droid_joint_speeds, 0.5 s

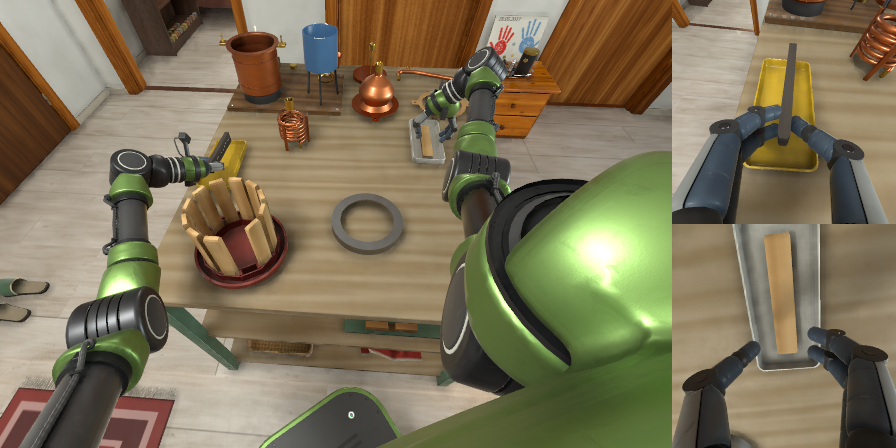R joints 49 60 45 42 -102 85, 604 -703 830, 13 -9 -99, -60 -80 -1, 52, tips 0 -35 146, 12 34 147, -12 34 147. L joints -12 52 46 59 -76 42, 835 -85 830, 65 -47 -59, -59 -81 -1, 6, tips 0 13 144, 12 -10 146, -12 -10 146. Torso joints 415. Base. Head -32 53. Camera 98 -42 1413, 51 -32 -80, -53 -85 0

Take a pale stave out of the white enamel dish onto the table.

[0.00, -0.06, -0.08, -0.03, 0.10, -0.10, 0.59, 0.000, 0.000, 0.000, 0.000, 0.000, 0.000, 0.000, 0.000, 0.000, -0.02, -0.07, -0.04, -0.02, 0.15, -0.08, 1.00, 0.000, 0.000, 0.000, 0.000, 0.000, 0.000, 0.000, 0.000, 0.000, 0.000, 0.000, 0.000, 0.000, 0.00, 0.00]
